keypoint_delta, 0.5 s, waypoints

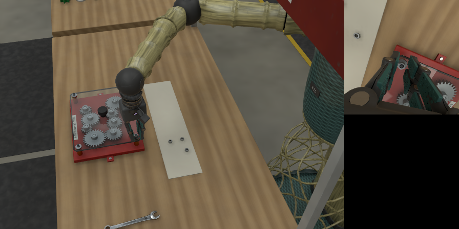R -124 1012 924, 1 100 -1, -94 1 -34, 20. Base. Camera 1090, 0 71 71, 100 0 0

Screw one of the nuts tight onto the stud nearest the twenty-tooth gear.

R500500499472499526529499476 B500500500
